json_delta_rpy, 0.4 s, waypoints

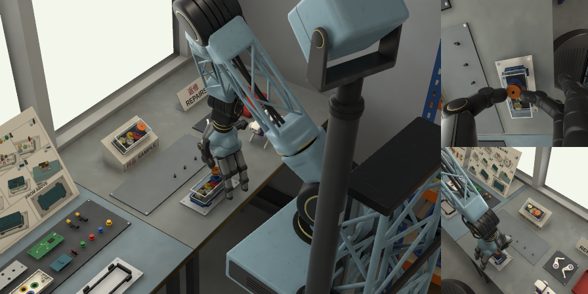R 524 -113 872, 11 2 -99, -99 12 -10, 22, tips 0 -25 159, 30 95 176, 0 20 160, -30 95 176. Camera -540 1043 2237, 52 -57 -63, -73 -68 1

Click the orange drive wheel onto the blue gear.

{"arm": {"position": {"x": 0.0, "y": 0.4, "z": -2.0}, "grip": 0.04, "thumb": {"thumb_x": 0.0, "thumb_y": 10.0, "thumb_z": -5.1}, "index": {"index_x": 0.0, "index_y": -0.1, "index_z": 0.1}, "middle": {"middle_x": 0.0, "middle_y": -13.4, "middle_z": -6.9}, "ring": {"ring_x": 0.0, "ring_y": -0.1, "ring_z": 0.1}}}
